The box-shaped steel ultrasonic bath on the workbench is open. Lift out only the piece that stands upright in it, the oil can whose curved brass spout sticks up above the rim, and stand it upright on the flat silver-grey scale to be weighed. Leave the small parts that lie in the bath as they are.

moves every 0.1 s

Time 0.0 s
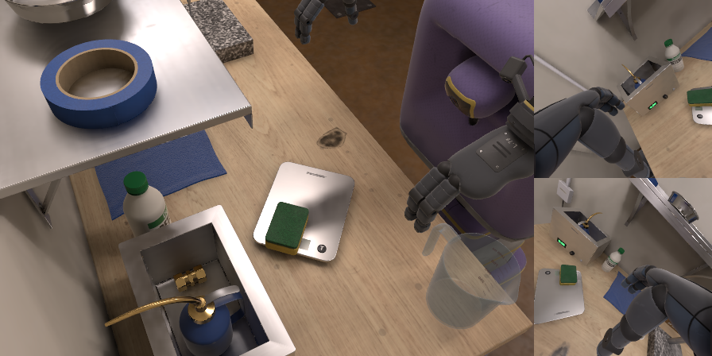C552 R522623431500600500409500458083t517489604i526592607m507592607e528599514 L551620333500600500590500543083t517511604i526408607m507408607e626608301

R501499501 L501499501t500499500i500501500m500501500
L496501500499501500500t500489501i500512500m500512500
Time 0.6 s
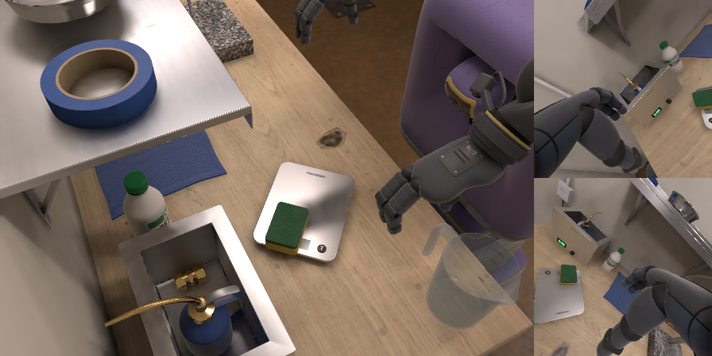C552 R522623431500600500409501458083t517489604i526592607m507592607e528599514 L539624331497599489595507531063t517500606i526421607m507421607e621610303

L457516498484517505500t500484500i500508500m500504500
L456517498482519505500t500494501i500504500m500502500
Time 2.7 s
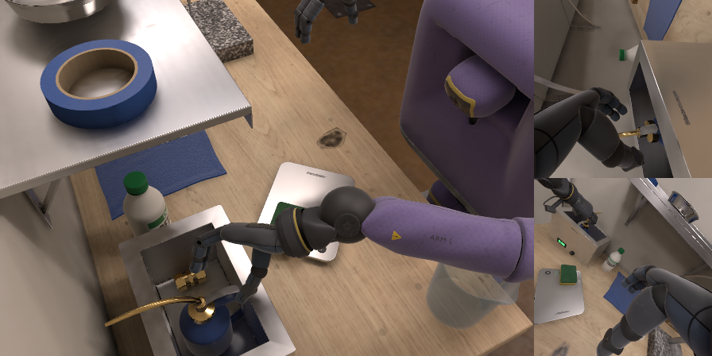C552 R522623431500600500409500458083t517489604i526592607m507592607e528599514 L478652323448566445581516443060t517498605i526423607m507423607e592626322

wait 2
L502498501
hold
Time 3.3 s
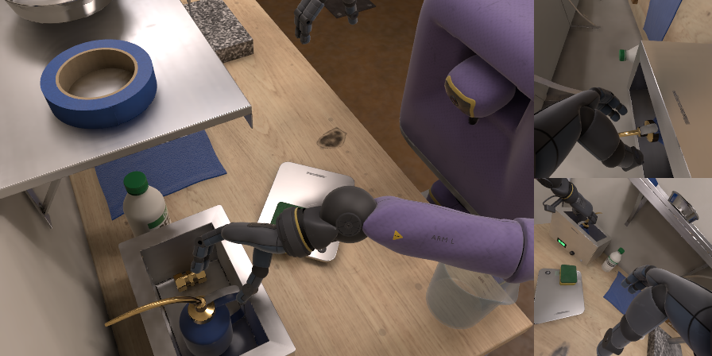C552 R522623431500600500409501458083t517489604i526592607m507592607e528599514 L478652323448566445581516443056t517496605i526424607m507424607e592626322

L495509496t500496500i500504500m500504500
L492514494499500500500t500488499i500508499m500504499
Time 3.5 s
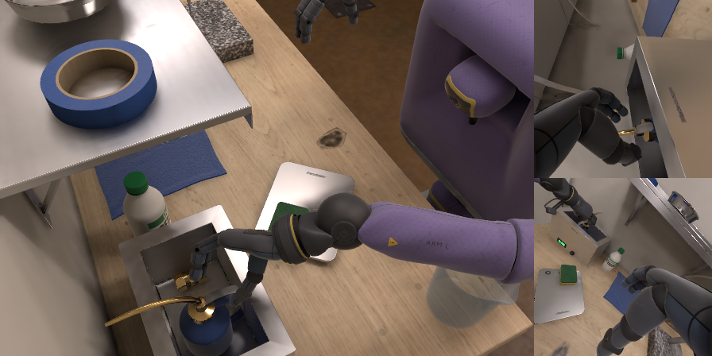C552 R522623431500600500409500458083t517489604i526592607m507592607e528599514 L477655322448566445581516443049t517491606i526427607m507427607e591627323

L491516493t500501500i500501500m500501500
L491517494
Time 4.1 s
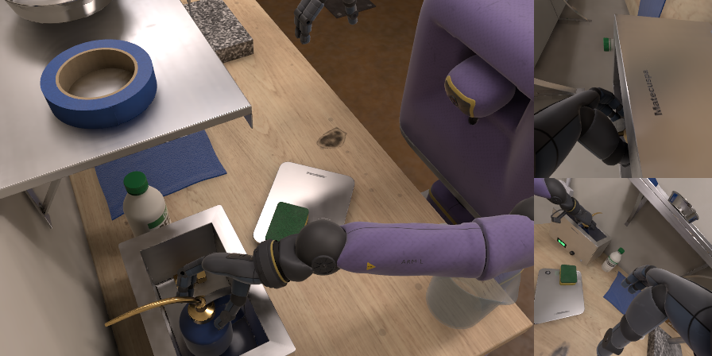C552 R522623431500600500409501458083t517489604i526592607m507592607e528599513 L471665318449565445581516443049t517492606i526427606m507427606e585632331

hold
hold
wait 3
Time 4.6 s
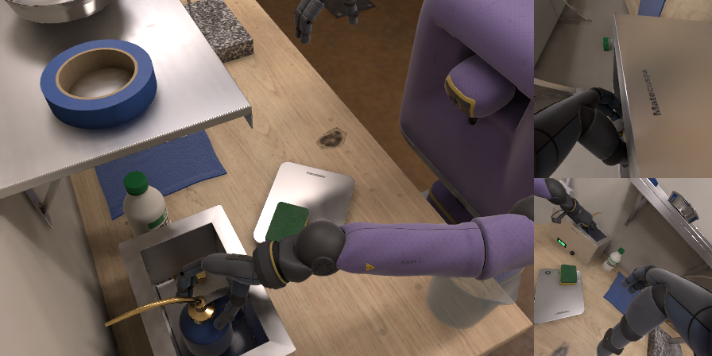C552 R522623431500600500409500458083t517489604i526592607m507592607e528599514 L471665318448565445581516443050t517493606i526427606m507427606e585632332

L503498501
hold
hold
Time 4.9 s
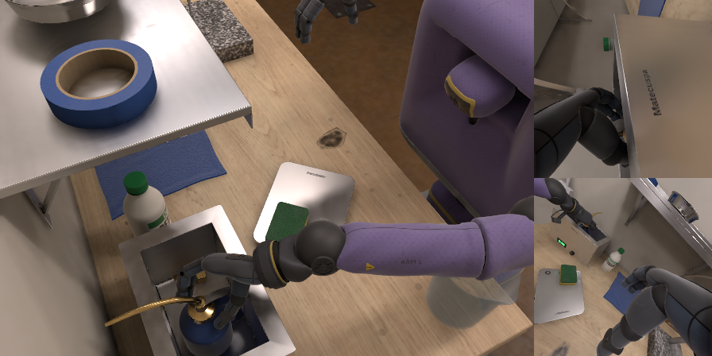C552 R522623431500600500409500458083t517489604i526592607m507592607e528599514 L471665318448565445581516443050t517493606i526427606m507427606e585632332

Lt500495500i500505500m500505500
hold
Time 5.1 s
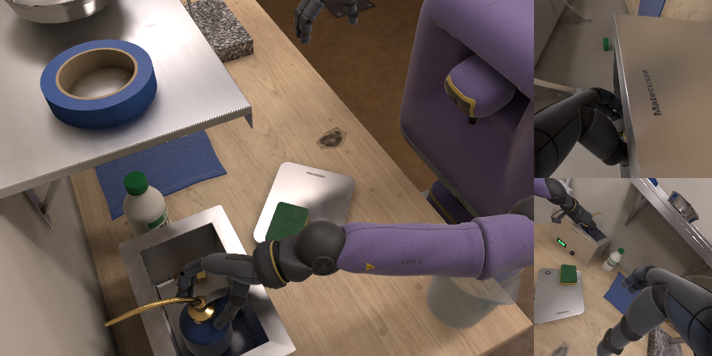C552 R522623431500600500409501458083t517489604i526592607m507592607e528599514 L471665318448565445581516443046t517491606i526429606m507429606e585632332

Li500505500m500505500
Lt500496500i500505500m500505500
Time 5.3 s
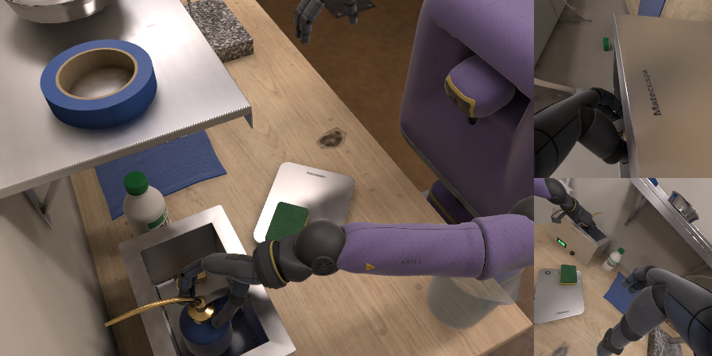C552 R522623431500600500409501458083t517489604i526592607m507592607e528599514 L471665318448565445581516443040t517488606i526432606m507432606e585632332

Lt500496500i500505500m500505500
Lt500496500i500505500m500505500
Lt500496500i500499500m500505500
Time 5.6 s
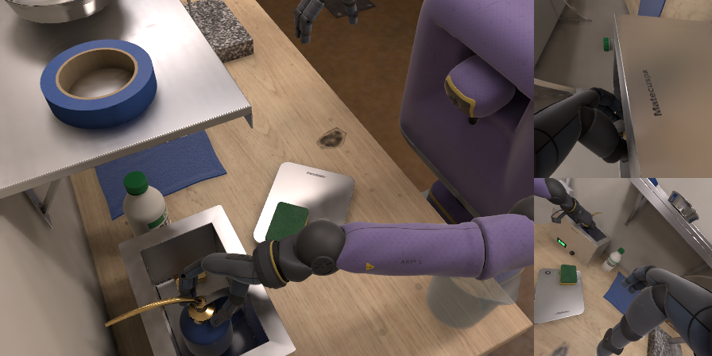C552 R522623431500600500409501458083t517489604i526592607m507592607e528599514 L471665319448565445581516443035t517486606i526435607m507435607e585632332

L503498501t500501500m500505500
Lm500505500
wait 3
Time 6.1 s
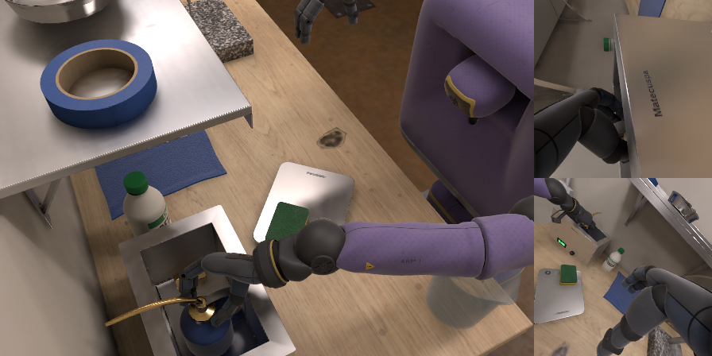C552 R522623431500600500409501458083t517489604i526592607m507592607e528599514 L471665319448565445581516443036t517487606i526436607m507436607e585632332

Lt500498500i500501500m500501500
Lt501485498i500510498m500505499
Lt502473493i500518494m500510497
Lt503465488i500524490m500514496
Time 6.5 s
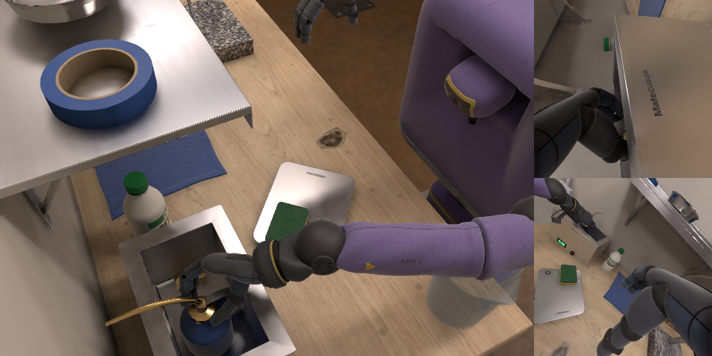C552 R522623431500600500409501458083t517489604i526592607m507592607e528599514 L471665318449565445581516443032t516485606i526437607m507437607e585632332

Lm500513496
Lt504466488i500525490m500514496
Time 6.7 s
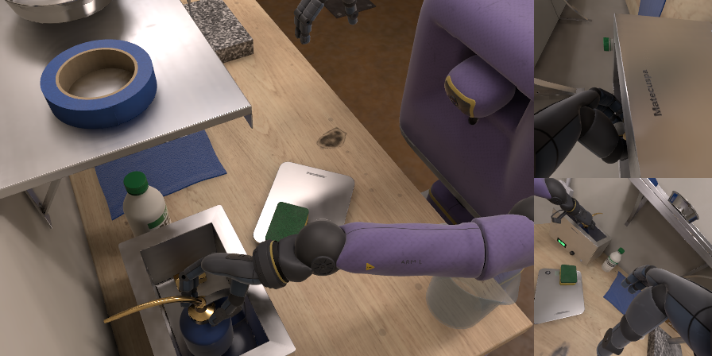C552 R522623431500600500409501458083t517489604i526592607m507592607e528599514 L471665319448565445581516443031t515484605i526437607m507437606e585632332

hold
hold
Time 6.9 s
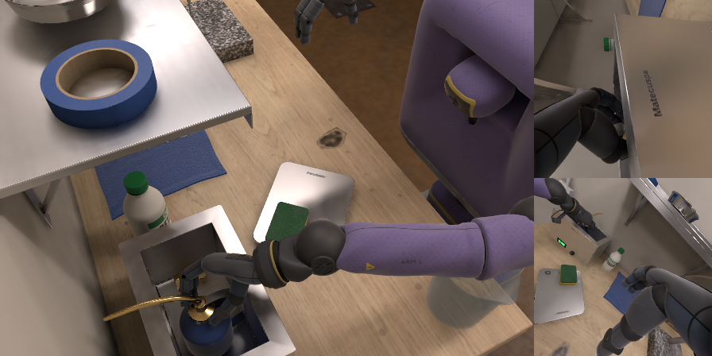C552 R522623431500600500409501458083t517489604i526592607m507592607e528599514 L471665319448565445581516443031t515484606i526437607m507437607e585632332

hold
L503492501
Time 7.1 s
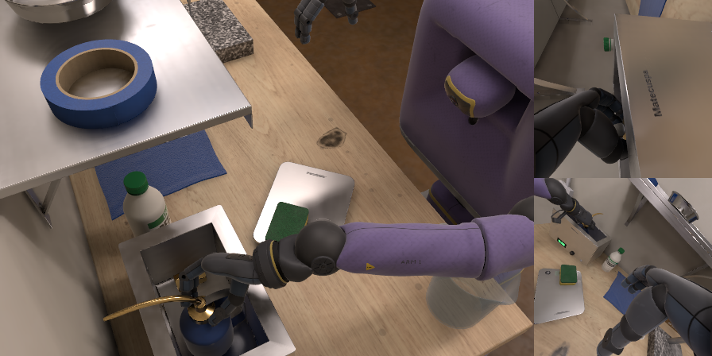C552 R522623431500600500409501458083t517489604i526592607m507592607e528599514 L471665319448565445581516443031t514484606i526438607m507438606e585632332

L503485501500500500500e499491500
L502474501500501501500t508466488e498486500
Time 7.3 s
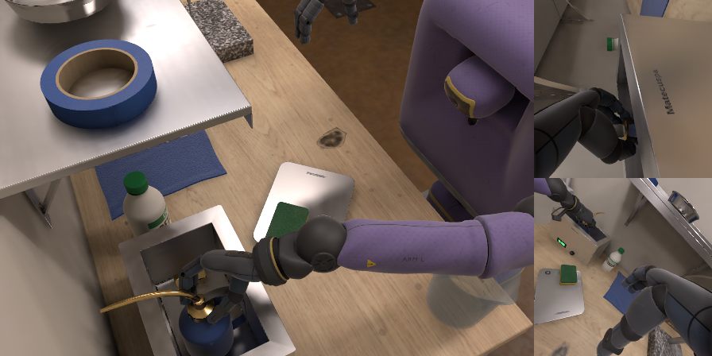C552 R522623431500600500409501458083t517489604i526592607m507592607e528599514 L471661318448566445581516443030t512484605i526438607m507438606e585631331

L502466501501501501500
L503457501501500502500
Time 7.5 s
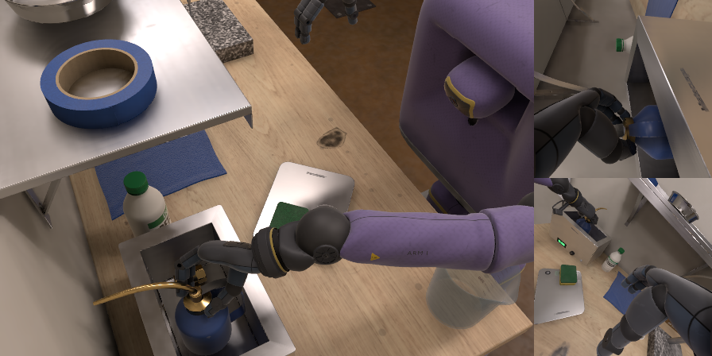C552 R522623431500600500409501458083t517489604i526592607m507592607e528599514 L471656318447566446580517443030t513484605i526438607m507438606e585627331

L503453501
L502454501
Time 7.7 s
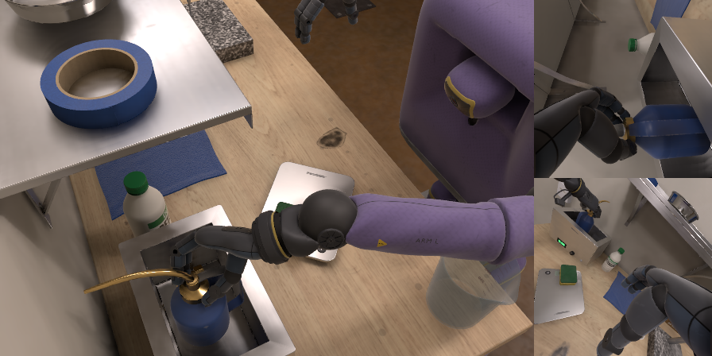C552 R522623431500600500409500458083t517489604i526592607m507592607e528599514 L471643318447565446580518443031t514484606i526438607m507438607e585623331

L502459502
L502467502
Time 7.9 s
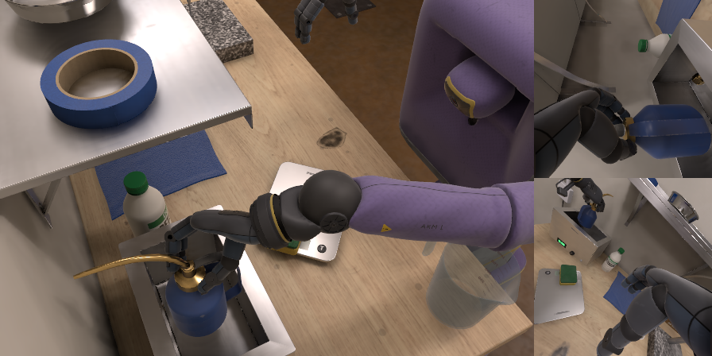C552 R522623431500600500409500458083t517489604i526592607m507592607e528599514 L470635318447565446580518443031t514484606i526438607m507438607e584619333

L502475501
L503486501
